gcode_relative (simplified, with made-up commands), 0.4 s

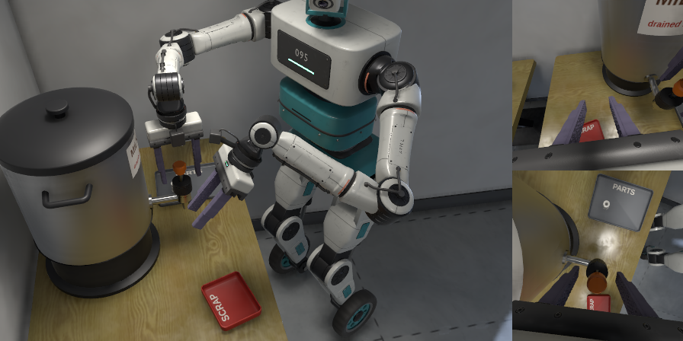R 523 -28 988, 0 0 -100, -95 31 0, 78. L 580 139 1011, 59 -24 -77, -38 -93 0, 48. Base. Camera 954 859 1837, -46 -60 -66, -79 61 -1

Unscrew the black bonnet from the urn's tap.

T1 G91 G1 X0.7 Y0.6 Z-32.6 A0.0 B0.0 C0.0 S66.2
